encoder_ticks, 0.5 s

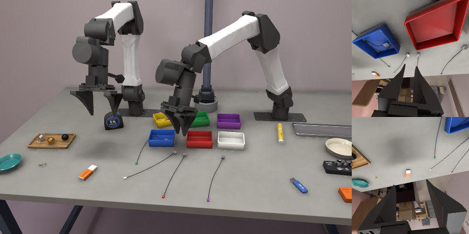R joints -5 -14 110 58 90 -1, 331 -323 953, 43 -3 -90, 6 100 -1, 75. L joints 60 27 83 48 104 27, 308 -76 876, 41 -20 -89, 49 87 3, 25. Camera 1033 8 1361, -85 -12 -51, -12 99 -3
1994,1891,3304,2708,3071,2032,75,2725,2354,2987,2589,3237,2350,25

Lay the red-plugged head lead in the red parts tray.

1994,1891,3304,2709,3071,2032,75,2686,2354,3068,2493,3280,2429,28
